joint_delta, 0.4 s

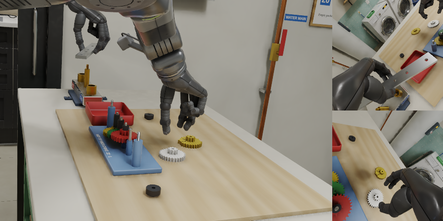R joints 107 30 -118 97 71 -40 51, 540 -63 83, 0 0 -100, 87 49 0, 42, tips 15 18 124, 24 75 125, 6 75 125, -10 40 66, -22 39 59. L joints 130 81 -120 120 86 -59 21, 424 322 182, 0 0 -100, -94 35 0, 23, tips 16 -27 124, 24 -64 125, 6 -65 125, -10 -43 56, -22 -42 51. Torso joints 299. Base. Camera 194 -827 355, 37 89 -28, 93 -36 10

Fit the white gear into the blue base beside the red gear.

R461488478487438530543485t500507500i500491500m500491500r500500500l500500500 L501500501500501498500485t503478493i499512496m500508497r500500500l500500500 B500500500
